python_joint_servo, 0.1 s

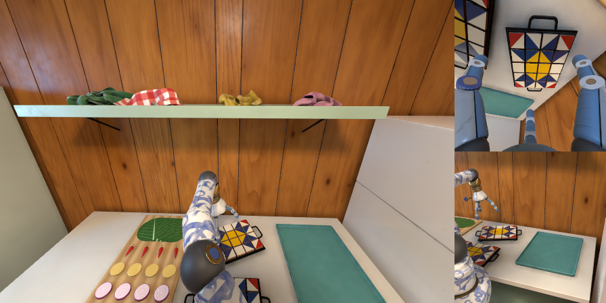R joints -51 62 -69 56 44 85 6, 623 204 187, 10 -19 -98, 99 -6 11, 142, tips 0 -82 147, 71 41 147, -71 41 147. Torso joints 504. Base. Camera 33 155 768, 94 3 -35, 4 -100 0
arm.servo_j([-0.898, 1.076, -1.198, 0.976, 0.770, 1.477, 0.100])
arm.gripper.move(0.142)
arm.move_thumb(0.000, -0.082, 0.147)
arm.move_index(0.071, 0.041, 0.147)
arm.move_middle(-0.071, 0.041, 0.147)
torso.move(0.504)
base.move(0.000, 0.000, 0.000)

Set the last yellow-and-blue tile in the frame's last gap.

finish()
